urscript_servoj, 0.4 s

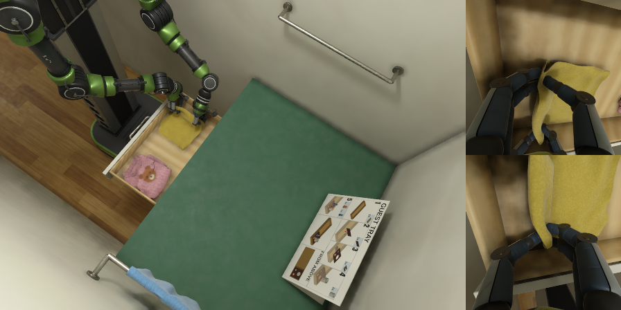R joints -52 -4 74 14 -40 130, 330 59 741, 22 -18 -96, -4 -98 17, 1, tips 0 -8 142, 12 12 145, -12 10 145. L joints -9 6 59 56 -66 71, 459 55 742, 7 -18 -98, -3 -98 18, 1, tips 0 7 142, 12 -10 145, -12 -10 145. Torso joints 755. Base. Camera 839 -500 2170, -10 33 -94, 85 52 9
servoj([-0.9028, -0.0773, 1.2992, 0.2489, -0.6938, 2.2609]) # right
rq_move(252) # right
set_thumb([0.000, -0.008, 0.142]) # right
set_index([0.012, 0.012, 0.145]) # right
set_middle([-0.012, 0.010, 0.145]) # right
servoj([-0.1531, 0.1012, 1.0330, 0.9710, -1.1555, 1.2377]) # left
rq_move(254) # left
set_thumb([0.000, 0.007, 0.142]) # left
set_index([0.012, -0.010, 0.145]) # left
set_middle([-0.012, -0.010, 0.145]) # left
set_torso([0.755])
set_base([0.000, 0.000, 0.0000])

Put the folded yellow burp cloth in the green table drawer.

servoj([-0.9074, -0.0727, 1.2934, 0.2476, -0.6906, 2.2652]) # right
rq_move(255) # right
set_thumb([0.000, 0.008, 0.133]) # right
set_index([0.012, -0.004, 0.138]) # right
set_middle([-0.012, -0.004, 0.138]) # right
servoj([-0.1516, 0.0998, 1.0358, 0.9604, -1.1563, 1.2433]) # left
rq_move(255) # left
set_thumb([0.000, -0.008, 0.133]) # left
set_index([0.012, 0.004, 0.138]) # left
set_middle([-0.012, 0.005, 0.138]) # left
set_base([0.000, 0.000, 0.0001])
